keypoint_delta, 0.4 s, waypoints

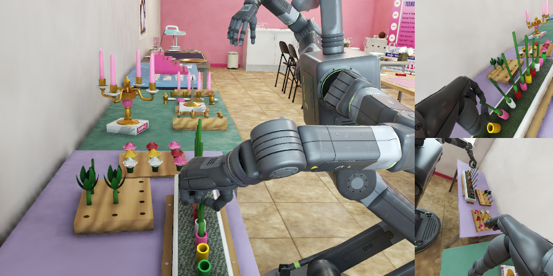R 147 104 1583, 0 100 0, -53 0 -85, 96, tips 15 -12 123, 21 106 124, 4 106 125, -13 107 122, -28 104 102. L -3 335 684, -12 93 36, 89 26 -38, 0, tips 18 -35 106, 19 -53 108, 7 -44 65, -10 -42 58, -22 -41 52. Base. Camera 501, 1 29 96, 100 -3 0

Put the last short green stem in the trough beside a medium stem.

R500500500500500500500500500 L499501502t501497499i500503498m500500500r500500500l501500500 B500500500
